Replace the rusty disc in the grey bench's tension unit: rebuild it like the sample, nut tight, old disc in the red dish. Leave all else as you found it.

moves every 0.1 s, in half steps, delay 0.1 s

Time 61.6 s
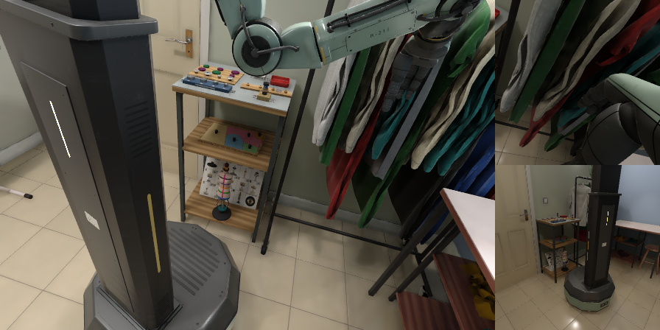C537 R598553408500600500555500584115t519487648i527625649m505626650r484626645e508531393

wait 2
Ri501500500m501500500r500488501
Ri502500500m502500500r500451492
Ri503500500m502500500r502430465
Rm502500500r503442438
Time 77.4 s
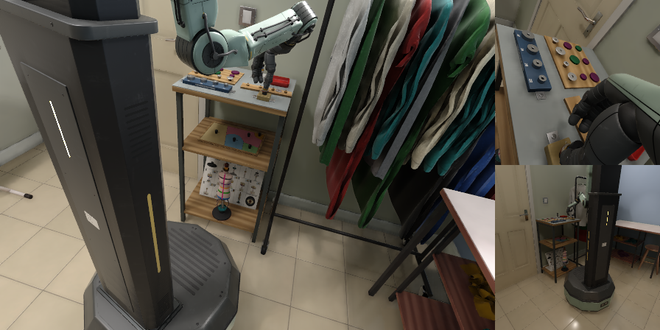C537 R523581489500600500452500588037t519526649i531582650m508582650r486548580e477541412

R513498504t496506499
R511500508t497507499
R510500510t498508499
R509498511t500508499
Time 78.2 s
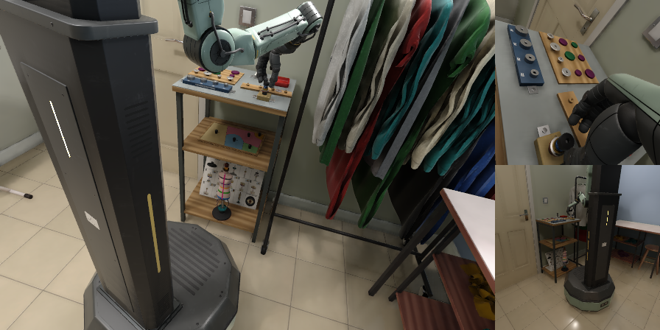C537 R527581492500600500452500588033t515530649i531582650m508582650r486548580e480540415

R499498513t505507499
R496498513
R494500511t505504500
Rt506502500
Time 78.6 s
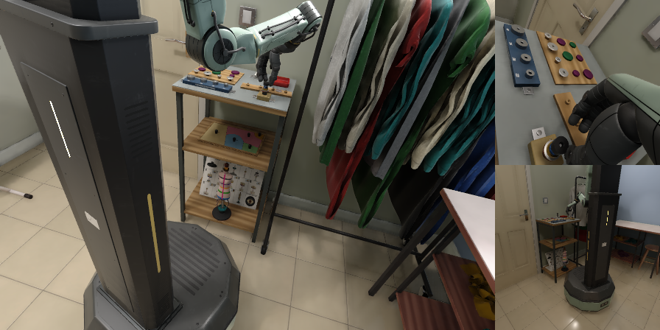C537 R527581495500600500452500588028t517535648i531582650m508582650r486548580e481539417

hold
Rt505499500
Rt505498500
R496500499t505497501
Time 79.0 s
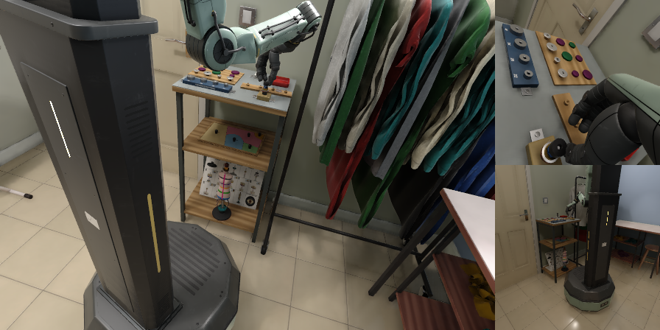C537 R527581496501600500452500588027t519536648i531582650m508582650r486548580e482539417

R493500501t505497501
R490498504t505496501
R489500506
R487500504
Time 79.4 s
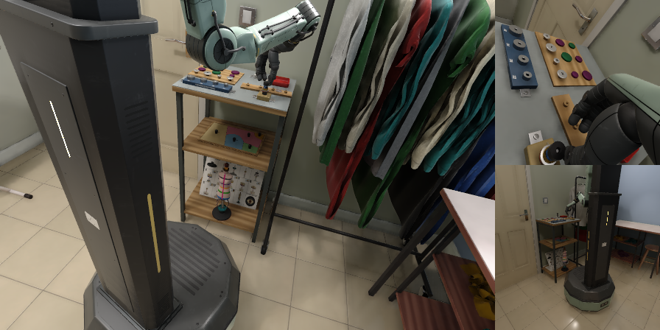C537 R526580497501600500452500588032t518531648i531582650m508582650r486548580e481539417

R484500502t507500500
R483502500
R483502497
R483502495
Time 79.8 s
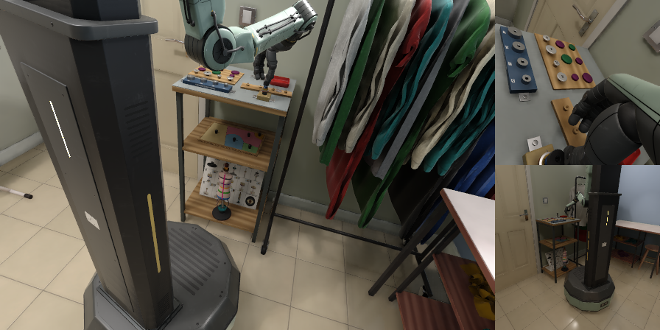C537 R524580498501600500451500587030t519533648i531582650m508582650r486548580e481539417

R484502493t507496501
R487502490t506494502
R490502490t504492502
R491504489t501491502
